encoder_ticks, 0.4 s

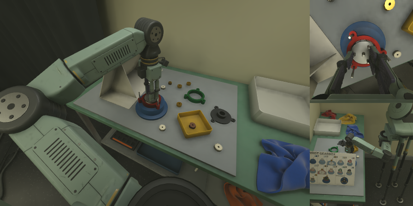R joints -81 106 70 108 68 103 5, 625 173 104, 0 0 -100, -61 -79 0, 39. Torso joints 577. Base. Head 18 45. Camera 233 25 459, 67 22 -71, 31 -95 0
1131,3254,2846,3277,2824,3220,2101,39,577,0,0,2048,2253,2560

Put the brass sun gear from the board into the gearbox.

1129,3253,2846,3277,2824,3221,2102,54,577,0,0,2048,2252,2560
